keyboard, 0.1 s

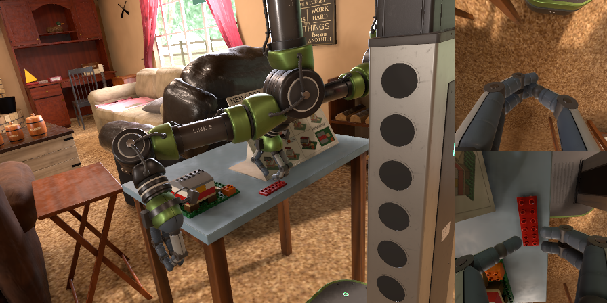R 80 419 920, 0 100 0, 68 0 -73, 24, tips 0 -21 129, 12 20 130, -12 20 130. L -160 412 554, 0 100 0, 65 0 -76, 0, tips 0 -4 140, 12 1 142, -12 0 143. Base. Camera 462, -4 33 94, 99 13 0

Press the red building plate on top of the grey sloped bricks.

R> f1 w1
